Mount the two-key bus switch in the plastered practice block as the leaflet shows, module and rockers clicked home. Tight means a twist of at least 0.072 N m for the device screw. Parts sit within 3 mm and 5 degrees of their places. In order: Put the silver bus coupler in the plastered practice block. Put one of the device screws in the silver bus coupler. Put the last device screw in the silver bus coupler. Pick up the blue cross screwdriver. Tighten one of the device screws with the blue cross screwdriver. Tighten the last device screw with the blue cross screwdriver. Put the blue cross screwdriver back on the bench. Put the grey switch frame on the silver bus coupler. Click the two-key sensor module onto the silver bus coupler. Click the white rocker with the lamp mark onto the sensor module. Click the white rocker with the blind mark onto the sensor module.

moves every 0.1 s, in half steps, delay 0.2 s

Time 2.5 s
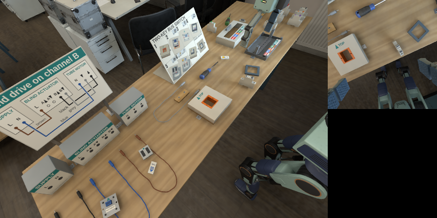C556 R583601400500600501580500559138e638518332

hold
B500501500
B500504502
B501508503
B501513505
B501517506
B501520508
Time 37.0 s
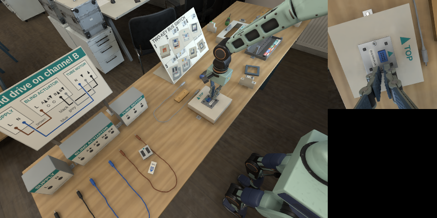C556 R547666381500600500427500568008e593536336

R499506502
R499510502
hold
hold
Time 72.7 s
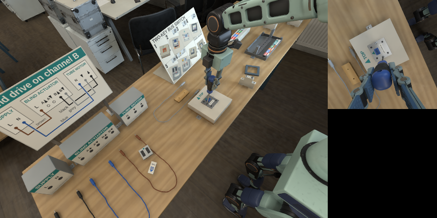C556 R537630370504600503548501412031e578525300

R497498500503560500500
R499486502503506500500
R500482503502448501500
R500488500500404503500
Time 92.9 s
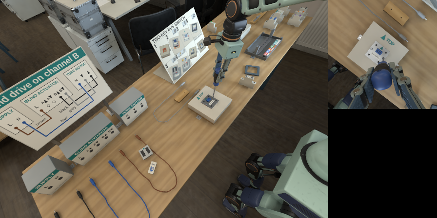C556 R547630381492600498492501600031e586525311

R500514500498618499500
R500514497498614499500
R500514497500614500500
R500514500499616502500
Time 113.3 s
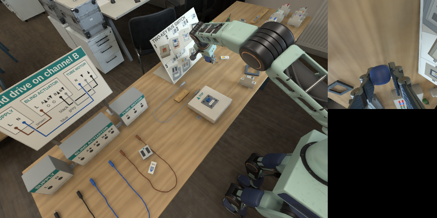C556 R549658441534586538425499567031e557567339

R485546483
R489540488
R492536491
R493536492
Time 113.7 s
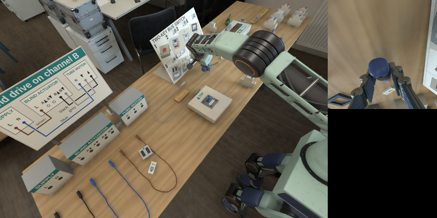C556 R546669437534586538426500567031e553571337

R495536493
R494534495
R497520498
hold
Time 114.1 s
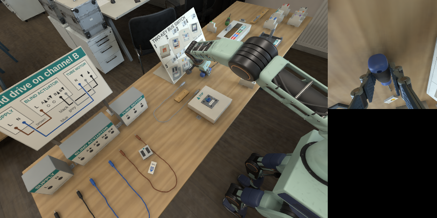C556 R544677436534586538426500567031e552575338

hold
R500500500499500502525
hold
hold
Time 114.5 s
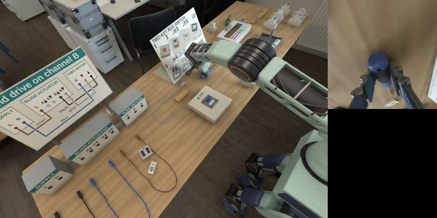C556 R544678435533586537426500567031e551576338

hold
hold
hold
hold
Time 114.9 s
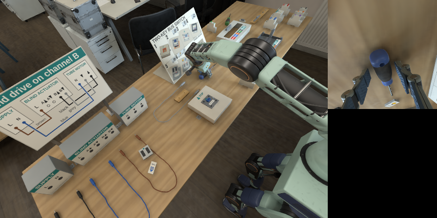C556 R544678435533587537426500567056e552576338

hold
R500468500
R502432501e505462484
R510404500500504503500
R524396499499510507540
R561420500499524517540
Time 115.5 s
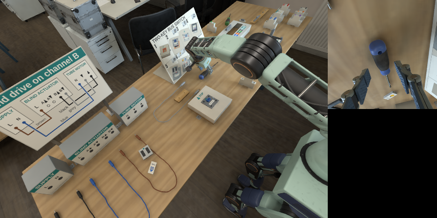C556 R545668435533587537426499567056e552572337

R598454502499540527540
R618482502496548530535
R622496500496552530500
R621502499495552529500
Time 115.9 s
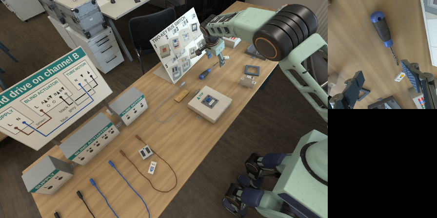C556 R557654436528591532439491579083e562557336

R621500499493554528500e569484535
R620500501490554525500e568496536
R624500501489556524500e574504541
R622502500487554523500e576512545
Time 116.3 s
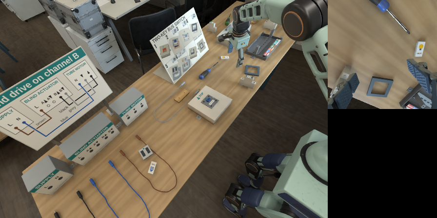C556 R587653436515597517483486597104e578550343

R617510501487552520500
R596542502489544514500
R567576499493530509500
R534584499495516503500
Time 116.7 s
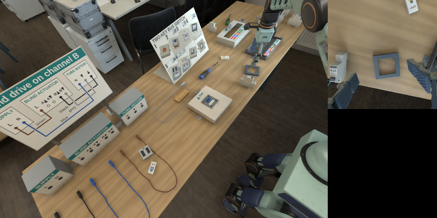C556 R613655437503600503524496597104e594553353

R512568502499506502500
R500538500
R501514498
hold
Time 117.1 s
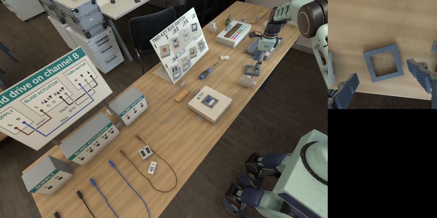C556 R620671437499600499535501594104e601562361

hold
hold
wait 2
Re516494500
Re530490498
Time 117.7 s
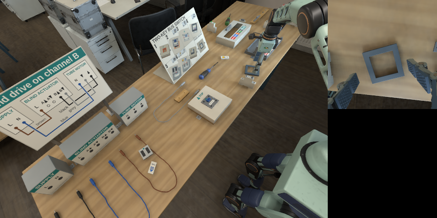C556 R620672437500600500535500594104e601563361

R500500500e534488499
Re530490498
hold
hold
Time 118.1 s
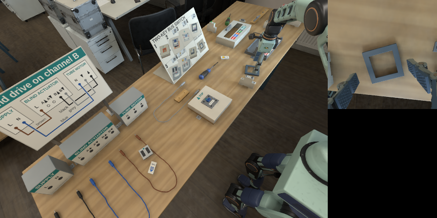C556 R620672437500600500535500594104e606561361

hold
R498522506
R500542510
R499542507
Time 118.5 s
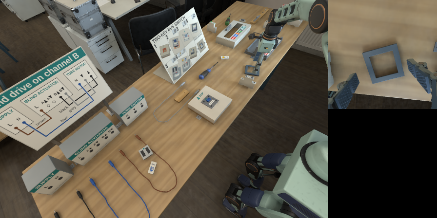C556 R620672437500600500535500594104e608560361

R499526502500498500500
hold
hold
R502500501
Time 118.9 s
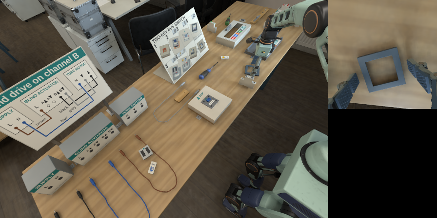C556 R619679439500600500534500594104e608565364

R500500500500500500473
R500500500
hold
hold
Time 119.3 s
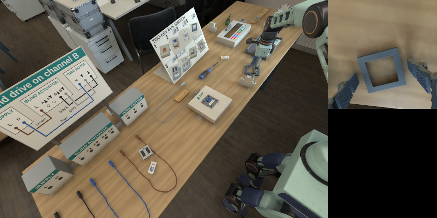C556 R619680439500600500534500594102e608566364

hold
hold
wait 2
R500470500
R500436500
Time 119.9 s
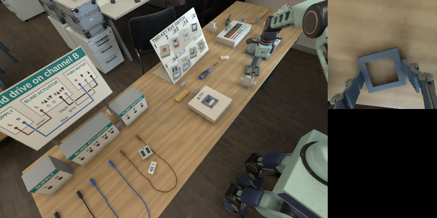C556 R619679439500600500534500594081e608566364

R500406500
R494394498500498500500
R471404482500486500500
R444434461498472499500
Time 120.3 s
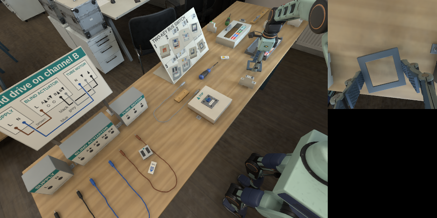C556 R620667439500600500534500594081e608559360

R422460443498464499500
R410480433497460500500
R407490431499460502500
R407496431500462500500
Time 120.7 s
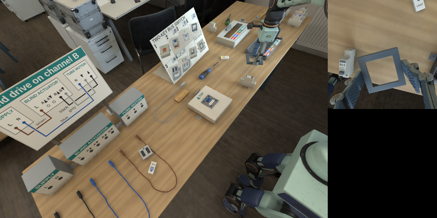C556 R609651431500600501517499599081e604546350

R406498428498464499500
R406500425497464500500
R404504424499464502500
R406506425499464502500
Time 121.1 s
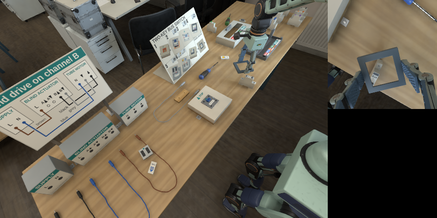C556 R588650415500600501487499599081e598537339

R406506425497462500500e470484464
R408508427497460500500
R407508424500458500500
R412508425500460500500
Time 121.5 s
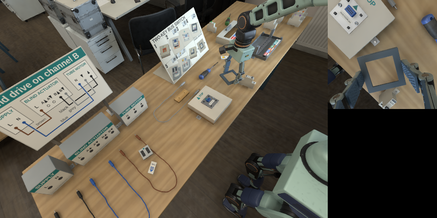C556 R568651398500600500460500592081e593532330

R415510427499462502500
R421514435499466502500
R448532456499478502500
R482546484
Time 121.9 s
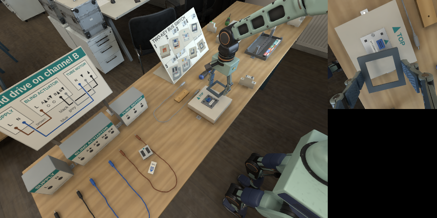C556 R549653381500600500434500575081e587530323

R498534499
R500514500
R500500500
hold
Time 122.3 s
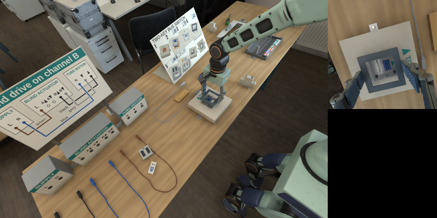C556 R542661375500600500427500568081e583532324

hold
hold
R502516501500498500500
R502530501
R500528503
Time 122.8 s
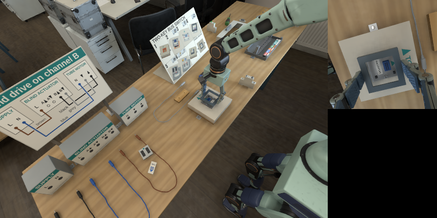C556 R542661375500600500427500568081e583532324

R500520500
R500516500
R500516500
R500510500
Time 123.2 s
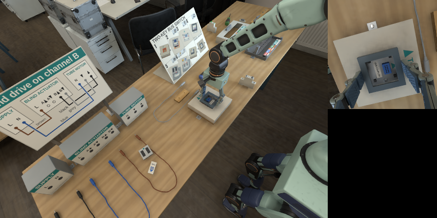C556 R542666375500600500426500568081e582535327

hold
hold
R500502500500500500515
hold
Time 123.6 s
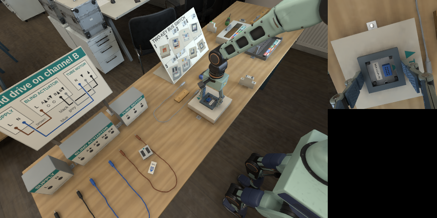C556 R542668375500600500426500568081e581535328

hold
hold
hold
hold
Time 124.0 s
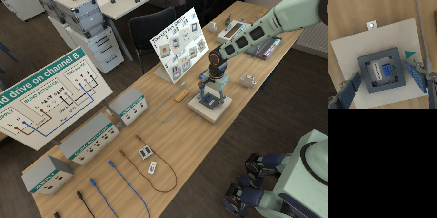C556 R542668375500600500426500568097e581536328

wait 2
R500470500
R495438496500500500469
R471428479500502500500
R443440460500504500500
R420466444500506497500
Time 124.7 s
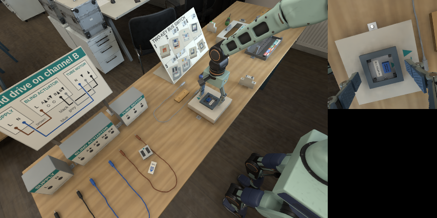C556 R542662375500600500426500568096e583532325

R407488434498508499500
R404500431500508500500e451512471
R404500434500508500500
R402500430500508500500
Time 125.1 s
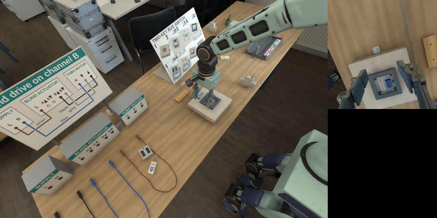C556 R526653363500600500429500571066e579531317

R403502433500508500500
R405502433499508502500
R403500433500508503500
R405500433502508501500
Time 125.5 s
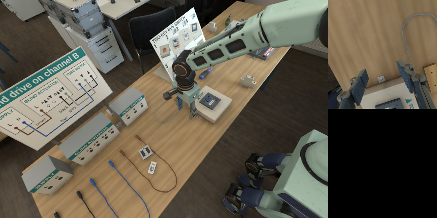C556 R505653348501600500434501575066e568535311

R404500431500508500500
R403502433499508502500
R404502434499508502500
R403502433500508503500
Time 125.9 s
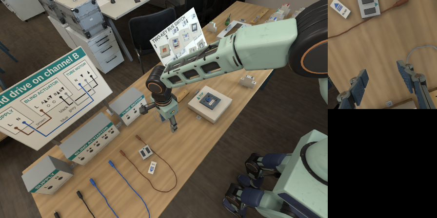C556 R486653334501600500438500579066e556542306

R404508431500508503500
R418538442500506500500
R438568459500504500500
R466576478
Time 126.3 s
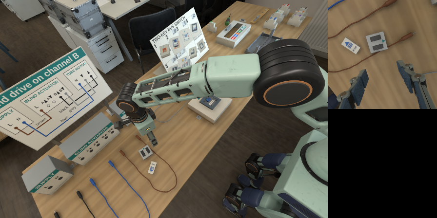C556 R463654317500600500444500583066e544555300

R489562494
R500534503
R500514503
hold
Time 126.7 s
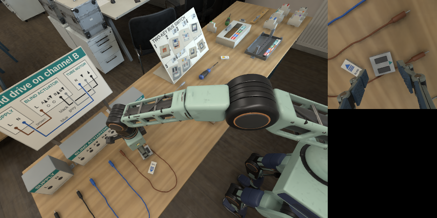C556 R455668310501600500446501584066e536568297

hold
R503522500
R504544498500496500500e492516494
R504542498
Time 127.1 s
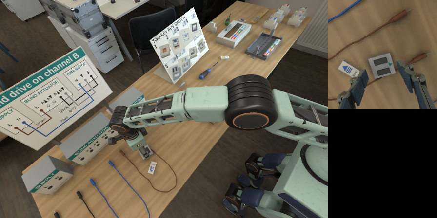C556 R455670311500600500446500584066e535569298

R500524500
R500510500
hold
hold
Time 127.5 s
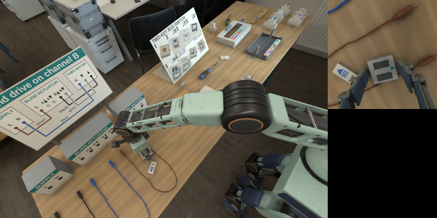C556 R455677310501600500444500583066e534572297

R500500500502500501480
hold
hold
hold
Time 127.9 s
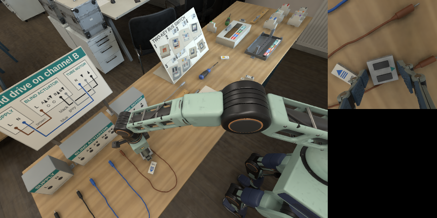C556 R455678310500600500444500583065e534572297

hold
hold
hold
hold
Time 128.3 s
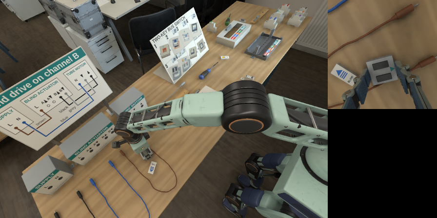C556 R455678310500600501444500583054e534572297

R500468500
R502434501
R506404505
R516400512498498499500
R544414532498496499500
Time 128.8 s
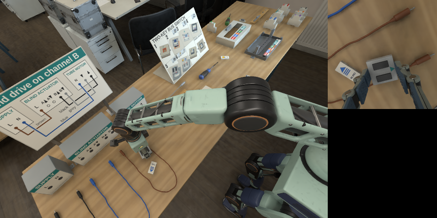C556 R455673310500600501444499583053e536568296

R573440553498494499500
R591472565498494499500
R596492569498494499500
R599500568501492498500
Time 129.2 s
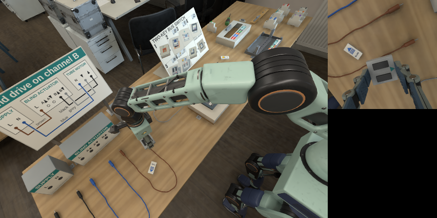C556 R464653317499600500442500581053e545553299

R596498569501492498500
R596500569501494498500
R596500569498494499500
R598500570498492499500
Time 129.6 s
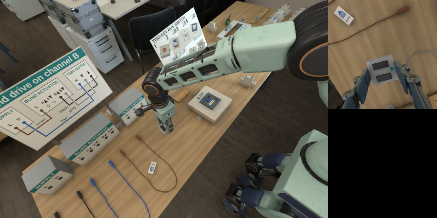C556 R485652333499600500437499578053e558540306

R598498570501492498500e548474517
R596500569501492498500e543478514
R595500567501492498500
R598500570500494500500
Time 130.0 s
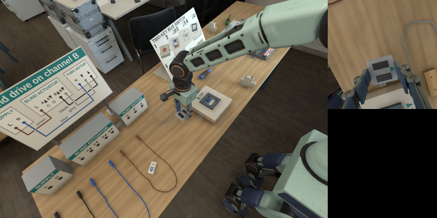C556 R504652347499600499434500575053e570533312

R596500569500494500500
R595500567500492497500
R588502562500494497500
R565522544501496498500
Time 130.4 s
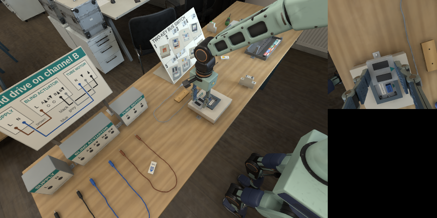C556 R528652365499600500429499571053e580530317

R533538523
R511530509
hold
R500500500
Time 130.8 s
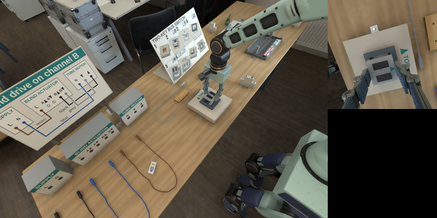C556 R542656375500600500427500568053e584531323

hold
hold
hold
R500518497500498500500
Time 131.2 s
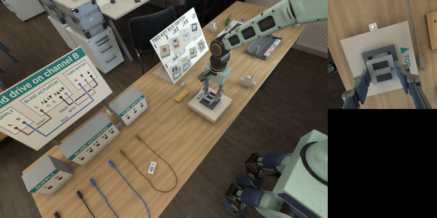C556 R542658375500600500427500568053e584531323

R500534497
R500534500
R500524500
R500520500
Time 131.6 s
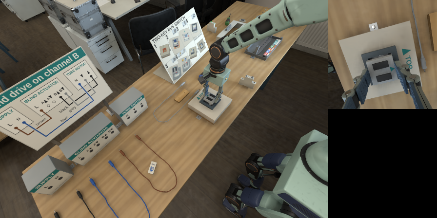C556 R542661375500600500426500567053e583532325

R500520500
R500526500
R500534500
R500534500
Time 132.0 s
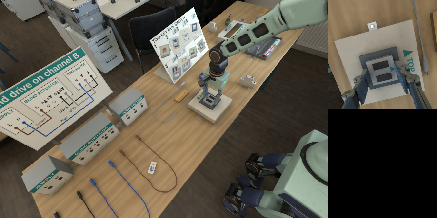C556 R542665375500600501426499567053e582534326

hold
hold
R500524500
R500514500
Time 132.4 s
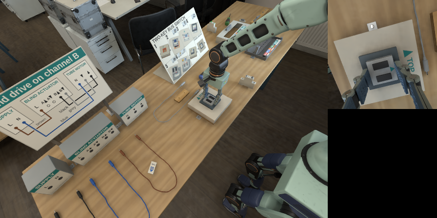C556 R542665375500600501426499567053e581534326

R500506500
R500498500
hold
R500496500
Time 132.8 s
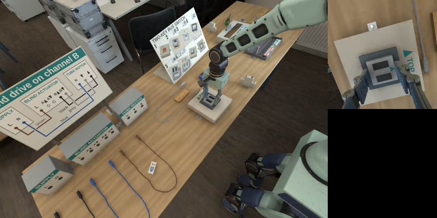C556 R542665375500600501426499567053e582534326

hold
hold
R500498500497498500519
R500500500
hold
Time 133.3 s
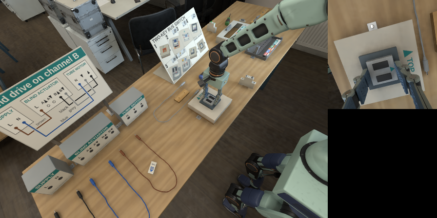C556 R542665375500600501426499567054e582534326

hold
hold
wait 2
R500476500500500500504
R500452500
